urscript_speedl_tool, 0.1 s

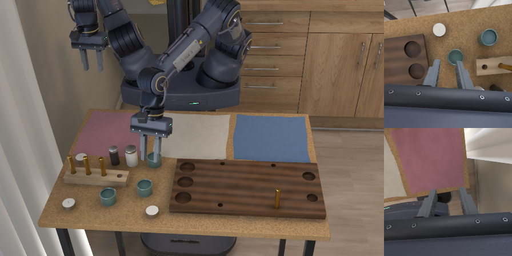R -357 789 1373, -1 100 -8, -98 0 18, 40. L -150 889 1021, -10 94 -33, -95 1 30, 28. Base. Camera 1026, -2 61 79, 100 3 0

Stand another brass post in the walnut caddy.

speedl(in_tool([0.001, 0.003, 0.001, 0.00, 0.00, 0.00]), a=5) # right
rq_move(163) # right
speedl(in_tool([0.012, 0.224, 0.010, -0.15, 0.02, 0.23]), a=5) # left
rq_move(189) # left
set_base([0.000, 0.000, 0.00])
